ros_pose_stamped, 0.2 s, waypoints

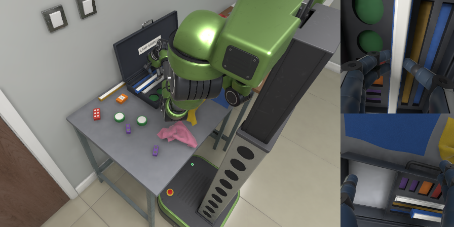R 362 -370 951, 0 0 -100, -34 94 0, 126, tips 0 -75 146, 12 74 147, -12 74 147. L 520 -132 895, -1 1 -100, 100 0 -1, 17, tips 0 17 145, 12 -17 147, -12 -17 147. Base. Camera -123 614 1761, 36 -52 -77, -78 -62 5
right_pose: {position: {x: 0.3625, y: -0.3695, z: 0.9505}, orientation: {x: 0.174, y: -0.985, z: -0.002, w: 0.002}}
right_gripper: {position: 0.1261}
right_thumb: {thumb_x: 0.0000, thumb_y: -0.0750, thumb_z: 0.1455}
right_index: {index_x: 0.0115, index_y: 0.0737, index_z: 0.1467}
right_middle: {middle_x: -0.0115, middle_y: 0.0737, middle_z: 0.1467}
left_pose: {position: {x: 0.5203, y: -0.1322, z: 0.8948}, orientation: {x: -0.708, y: -0.706, z: 0.001, w: 0.007}}
left_gripper: {position: 0.0167}
left_thumb: {thumb_x: 0.0000, thumb_y: 0.0170, thumb_z: 0.1455}
left_index: {index_x: 0.0115, index_y: -0.0169, index_z: 0.1470}
left_middle: {middle_x: -0.0115, middle_y: -0.0167, middle_z: 0.1474}
base: {forward: 0.0000, left: 0.0000, turn_left: 0.000}

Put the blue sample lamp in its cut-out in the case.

right_pose: {position: {x: 0.3625, y: -0.3695, z: 0.9505}, orientation: {x: 0.174, y: -0.985, z: -0.002, w: 0.001}}
right_thumb: {thumb_x: 0.0000, thumb_y: -0.0748, thumb_z: 0.1456}
right_index: {index_x: 0.0115, index_y: 0.0736, index_z: 0.1468}
right_middle: {middle_x: -0.0115, middle_y: 0.0736, middle_z: 0.1468}
left_pose: {position: {x: 0.5612, y: -0.1679, z: 0.8929}, orientation: {x: -0.708, y: -0.706, z: 0.001, w: 0.002}}
left_gripper: {position: 0.0017}
left_thumb: {thumb_x: 0.0000, thumb_y: 0.0002, thumb_z: 0.1382}
left_index: {index_x: 0.0115, index_y: -0.0032, index_z: 0.1422}
left_middle: {middle_x: -0.0115, middle_y: -0.0021, middle_z: 0.1417}
